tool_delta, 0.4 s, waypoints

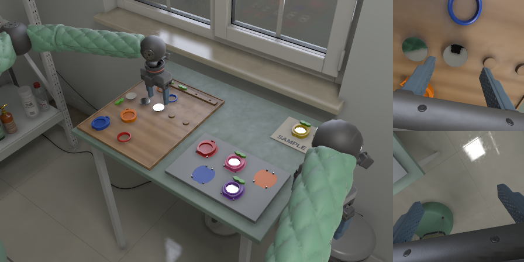R 241 725 528, 0 100 0, 57 0 -82, 110. L -164 926 1208, 0 100 0, 79 0 -61, 67. Camera 995, -2 67 74, 100 2 0

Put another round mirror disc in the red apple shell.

R500500501500500500500 L501497507500500500500
